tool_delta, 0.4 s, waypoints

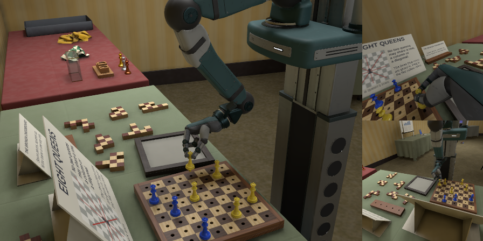R 8 581 956, -30 60 -74, -93 0 38, 0, tips 15 35 125, 17 55 126, 6 45 65. Base. Camera 686, -2 44 90, 100 3 0

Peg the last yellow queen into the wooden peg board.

R494498505500500500499t501508498i501492497m500500500 B500500500
